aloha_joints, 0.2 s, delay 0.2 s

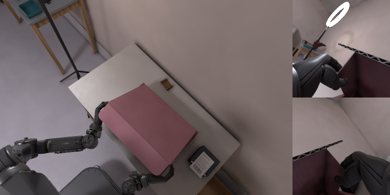R joints -4 17 -32 110 -81 -62 159, 506 -178 176, 98 16 -8, 18 -94 28, 19, tips 13 25 104, 16 57 105, 2 56 105, -10 57 102, -23 57 91. L joints -3 28 -33 113 -74 -66 161, 503 223 178, 98 -15 -10, -17 -94 -30, 19, tips 12 -24 104, 16 -56 105, 3 -55 105, -10 -55 102, -23 -58 92. Torso joints 742. Base. Camera 339 -122 1140, 32 24 -92, 71 -70 6
[-0.055, 0.483, -0.582, 1.975, -1.288, -1.144, 2.807, 0.23, 0.012, -0.024, 0.104, 0.016, -0.056, 0.105, 0.003, -0.055, 0.105, -0.010, -0.055, 0.102, -0.023, -0.058, 0.092, -0.069, 0.299, -0.566, 1.923, -1.407, -1.077, 2.773, 0.24, 0.013, 0.025, 0.104, 0.016, 0.057, 0.105, 0.002, 0.056, 0.105, -0.010, 0.057, 0.102, -0.023, 0.057, 0.091, 0.742, 0.000, 0.000, 0.000]

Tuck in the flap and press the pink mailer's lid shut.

[-0.129, 0.586, -0.544, 2.093, -1.110, -1.053, 2.818, 0.33, 0.012, -0.020, 0.104, 0.018, -0.059, 0.105, 0.003, -0.059, 0.105, -0.010, -0.059, 0.102, -0.023, -0.061, 0.092, -0.130, 0.397, -0.548, 2.049, -1.215, -0.996, 2.748, 0.32, 0.013, 0.020, 0.104, 0.017, 0.059, 0.105, 0.004, 0.059, 0.105, -0.010, 0.059, 0.102, -0.023, 0.061, 0.091, 0.742, 0.000, 0.000, 0.000]
